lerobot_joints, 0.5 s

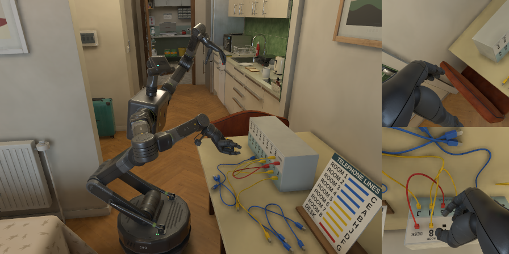R joints 112 71 -95 126 57 -62 -92, 552 -302 966, 97 -20 -13, -4 40 -92, 14, tips 15 26 125, 15 68 125, 6 44 74, -10 41 66, -21 39 60. L joints 155 52 -83 88 101 -112 38, 399 298 1266, 0 0 -100, -100 0 0, 96, tips 15 12 123, 21 -106 124, 4 -106 125, -13 -107 122, -28 -104 102. Torso joints 179. Base. Camera 503 -1387 1557, -14 90 -40, 99 15 -2
{"right_j1.pos": 112.2, "right_j2.pos": 71.2, "right_j3.pos": -95.3, "right_j4.pos": 126.2, "right_j5.pos": 57.1, "right_j6.pos": -62.3, "right_j7.pos": -91.8, "right_grip.pos": 15, "right_thumb_x.pos": 14.7, "right_thumb_y.pos": 26.2, "right_thumb_z.pos": 124.6, "right_index_x.pos": 15.3, "right_index_y.pos": 67.6, "right_index_z.pos": 125.4, "right_middle_x.pos": 5.9, "right_middle_y.pos": 43.6, "right_middle_z.pos": 74.1, "right_ring_x.pos": -10.2, "right_ring_y.pos": 40.6, "right_ring_z.pos": 66.0, "right_little_x.pos": -21.1, "right_little_y.pos": 39.1, "right_little_z.pos": 59.8, "left_j1.pos": 154.9, "left_j2.pos": 52.3, "left_j3.pos": -82.7, "left_j4.pos": 87.6, "left_j5.pos": 101.0, "left_j6.pos": -112.1, "left_j7.pos": 38.2, "left_grip.pos": 100, "left_thumb_x.pos": 15.0, "left_thumb_y.pos": 12.0, "left_thumb_z.pos": 123.1, "left_index_x.pos": 21.1, "left_index_y.pos": -105.7, "left_index_z.pos": 124.2, "left_middle_x.pos": 4.0, "left_middle_y.pos": -106.2, "left_middle_z.pos": 125.3, "left_ring_x.pos": -12.5, "left_ring_y.pos": -106.9, "left_ring_z.pos": 121.5, "left_little_x.pos": -28.1, "left_little_y.pos": -104.4, "left_little_z.pos": 102.2, "t1.pos": 179.4, "forward.pos": 0.0, "left.pos": 0.0, "turn_left.pos": 0.0}

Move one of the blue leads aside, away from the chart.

{"right_j1.pos": 111.7, "right_j2.pos": 71.1, "right_j3.pos": -91.0, "right_j4.pos": 125.0, "right_j5.pos": 66.7, "right_j6.pos": -64.7, "right_j7.pos": -66.8, "right_grip.pos": 26, "right_thumb_x.pos": 14.7, "right_thumb_y.pos": 18.8, "right_thumb_z.pos": 124.6, "right_index_x.pos": 14.4, "right_index_y.pos": 75.3, "right_index_z.pos": 125.4, "right_middle_x.pos": 5.7, "right_middle_y.pos": 43.6, "right_middle_z.pos": 74.3, "right_ring_x.pos": -10.2, "right_ring_y.pos": 39.8, "right_ring_z.pos": 65.5, "right_little_x.pos": -20.7, "right_little_y.pos": 39.1, "right_little_z.pos": 59.9, "left_j1.pos": 154.8, "left_j2.pos": 52.4, "left_j3.pos": -82.7, "left_j4.pos": 87.7, "left_j5.pos": 101.0, "left_j6.pos": -112.0, "left_j7.pos": 38.2, "left_grip.pos": 100, "left_thumb_x.pos": 15.0, "left_thumb_y.pos": 12.0, "left_thumb_z.pos": 123.1, "left_index_x.pos": 21.1, "left_index_y.pos": -105.7, "left_index_z.pos": 124.2, "left_middle_x.pos": 4.0, "left_middle_y.pos": -106.2, "left_middle_z.pos": 125.3, "left_ring_x.pos": -12.5, "left_ring_y.pos": -106.9, "left_ring_z.pos": 121.5, "left_little_x.pos": -28.1, "left_little_y.pos": -104.4, "left_little_z.pos": 102.2, "t1.pos": 180.0, "forward.pos": 0.1, "left.pos": 0.0, "turn_left.pos": 0.0}
